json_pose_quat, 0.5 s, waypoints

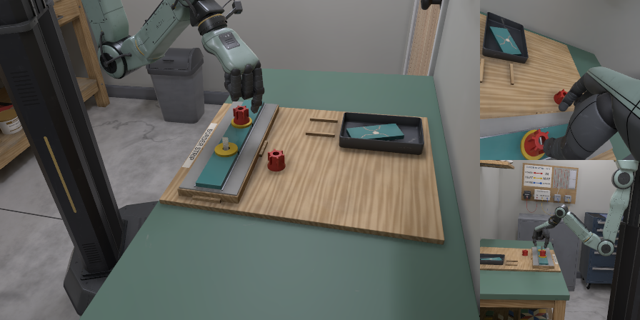R 418 -300 118, 1 0 -100, 47 -88 0, 35, tips 19 19 148, 19 94 150, 8 53 83, -14 50 74. Camera 328 -1161 555, 6 82 -57, 99 -13 -7
{"arm": {"position": [0.418, -0.300, 0.118], "rotation": [0.001, -0.970, -0.244, -0.005], "gripper": 0.035, "thumb": [0.019, 0.019, 0.148], "index": [0.019, 0.094, 0.150], "middle": [0.008, 0.053, 0.083], "ring": [-0.014, 0.050, 0.074]}}

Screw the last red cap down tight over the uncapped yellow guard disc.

{"arm": {"position": [0.464, -0.428, 0.084], "rotation": [-0.001, -0.966, -0.257, 0.001], "gripper": 0.037, "thumb": [0.019, 0.018, 0.148], "index": [0.019, 0.095, 0.150], "middle": [0.008, 0.053, 0.089], "ring": [-0.014, 0.049, 0.080]}}
